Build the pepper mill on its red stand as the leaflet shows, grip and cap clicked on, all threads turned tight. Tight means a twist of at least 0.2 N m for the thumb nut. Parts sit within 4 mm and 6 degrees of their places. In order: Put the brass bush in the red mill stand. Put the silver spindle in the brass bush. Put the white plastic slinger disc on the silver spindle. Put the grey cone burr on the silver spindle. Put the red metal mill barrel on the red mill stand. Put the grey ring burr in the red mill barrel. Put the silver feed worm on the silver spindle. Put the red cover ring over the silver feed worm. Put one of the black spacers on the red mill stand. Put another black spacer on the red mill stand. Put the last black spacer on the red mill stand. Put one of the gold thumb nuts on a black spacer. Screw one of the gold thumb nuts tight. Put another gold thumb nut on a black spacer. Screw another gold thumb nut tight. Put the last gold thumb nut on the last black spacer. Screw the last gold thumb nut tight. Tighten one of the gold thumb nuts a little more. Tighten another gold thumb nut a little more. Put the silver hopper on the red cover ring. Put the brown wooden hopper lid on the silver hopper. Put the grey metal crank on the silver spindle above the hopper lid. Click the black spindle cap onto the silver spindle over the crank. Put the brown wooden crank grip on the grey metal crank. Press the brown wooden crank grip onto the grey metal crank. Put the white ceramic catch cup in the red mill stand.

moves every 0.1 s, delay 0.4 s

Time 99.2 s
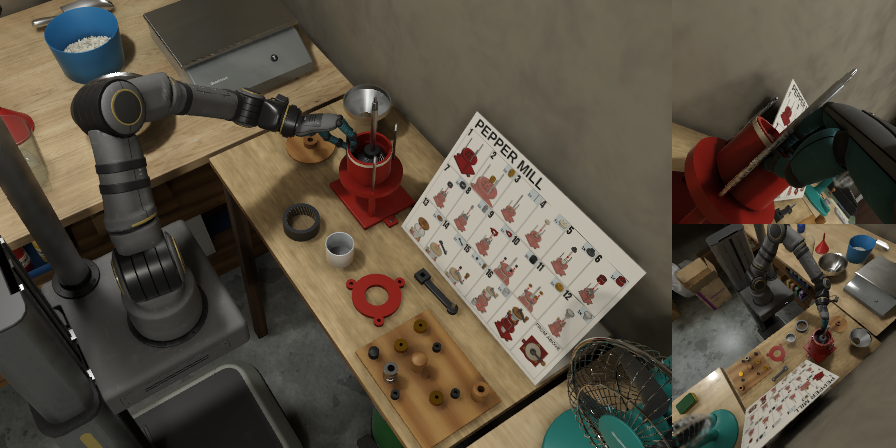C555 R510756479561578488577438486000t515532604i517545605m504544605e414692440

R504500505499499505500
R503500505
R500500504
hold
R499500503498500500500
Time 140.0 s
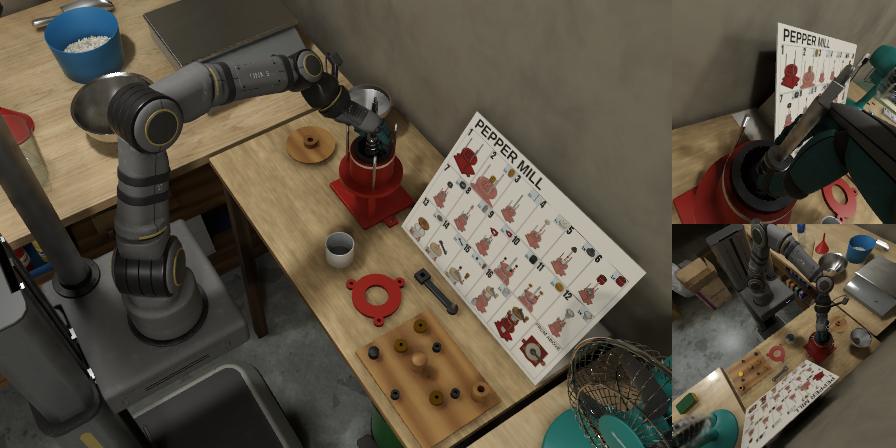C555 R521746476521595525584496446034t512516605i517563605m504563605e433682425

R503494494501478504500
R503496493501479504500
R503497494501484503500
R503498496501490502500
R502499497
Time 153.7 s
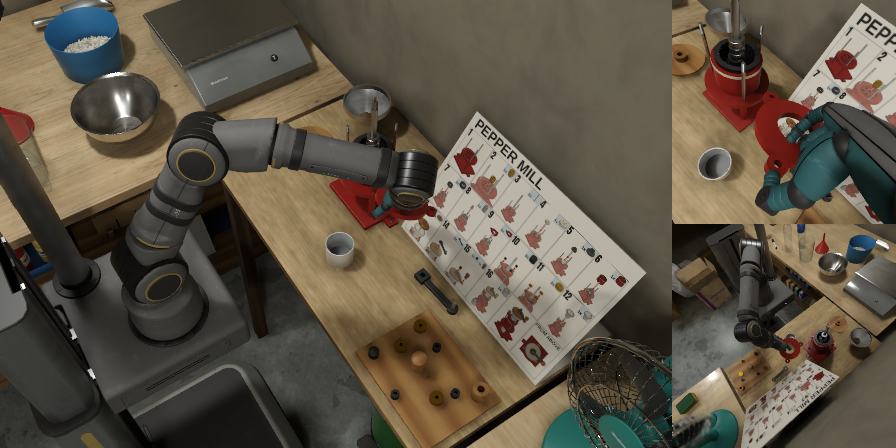C555 R525740429453588503567534566023t514515591i513564592m505538552e455685412

R489457542504524494500
R488461543503524493500
R487465543503525493500
R486470543503525493500
R486475543502525493500
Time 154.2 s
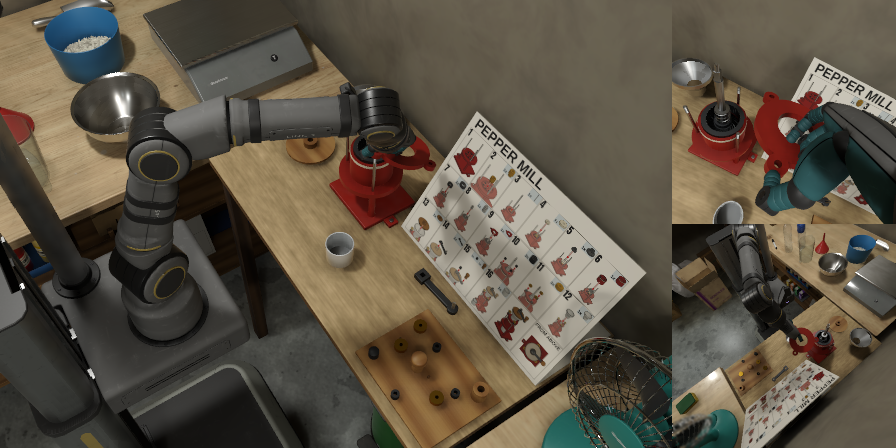C555 R522722443463591520586526545023t514515591i513564592m505538552e441679408

R485481541501524493500
R485487540501525493500
R485494537500525493500
R485500534500525493500
R487507529499525494500
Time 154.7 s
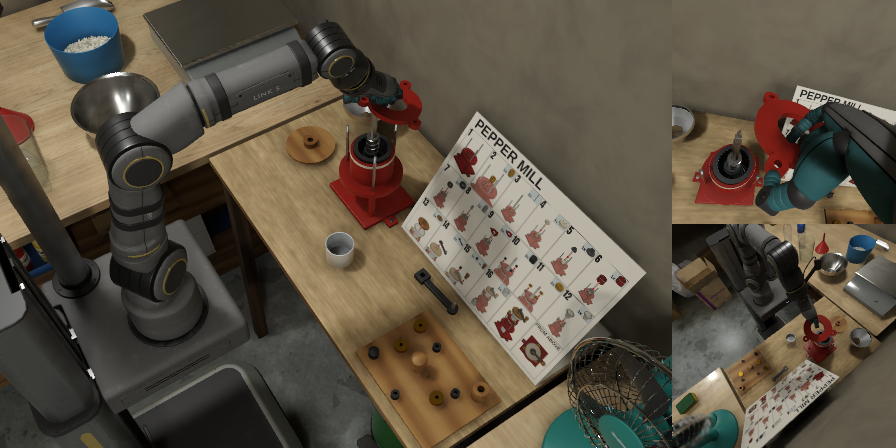C555 R517709463482593533598516510023t514515591i513564592m505538552e433677404

R488514523499524494500
R491524516498522495500
R494533510498519496500
R497543505499513497500
R499550502
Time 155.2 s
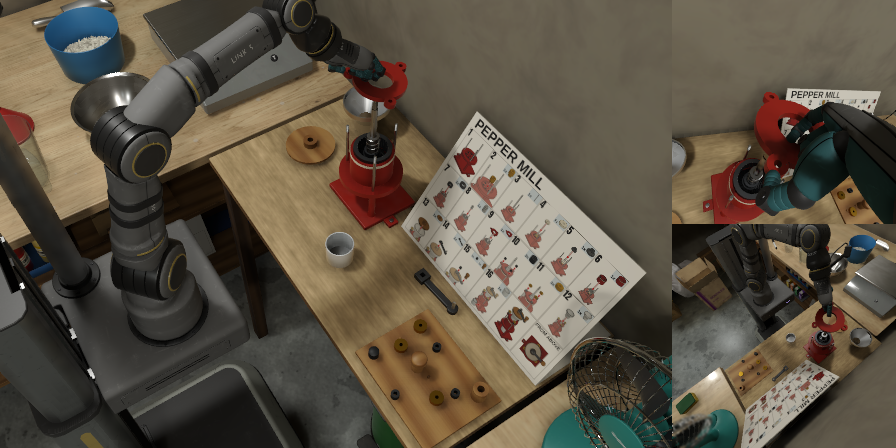C555 R511708477502594535597508475023t514515591i513564592m505538552e432677407

R500550499
R500546499
R500538499
R500531499
R501519498
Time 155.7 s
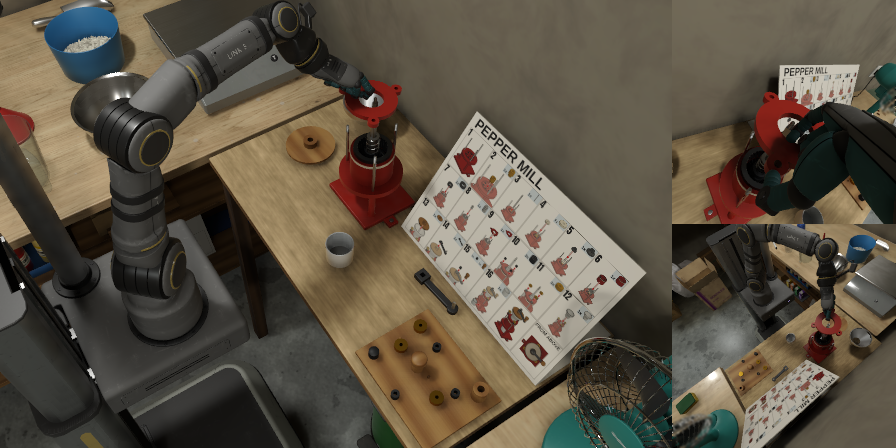C555 R509724481513594532589503455023t514515591i513564592m505538552e432678412

hold
R501502499
hold
R500499499
hold
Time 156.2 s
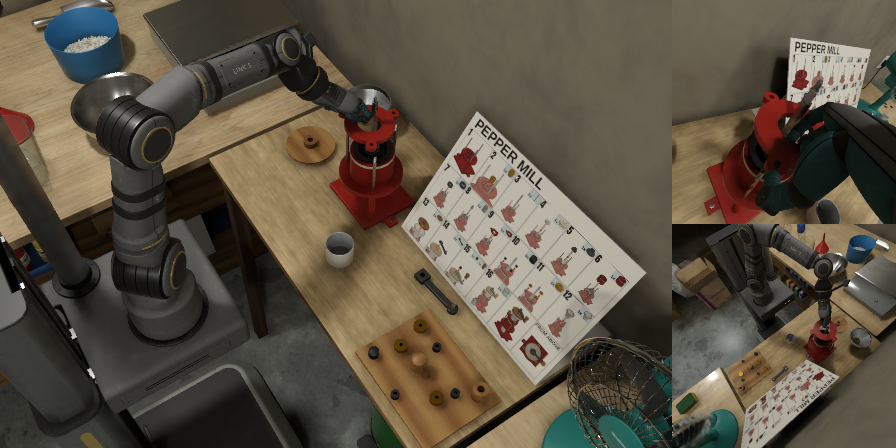C555 R509738481513594532589503455023t514515591i513564592m505538552e432678414

R501501499
R502507500500499500500
R502511500
R502511500
R501508500500499499500
R501506499
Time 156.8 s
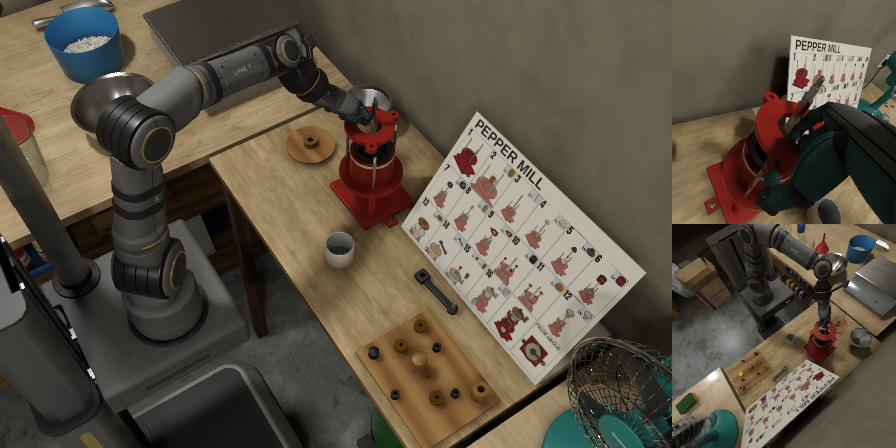C555 R509739481513594532589503455023t514515591i513564592m505538552e432678414

R500505499500500498500
R500505499500500496500
R500504499500500495500
R500504499500500495500
R500503499500500496500
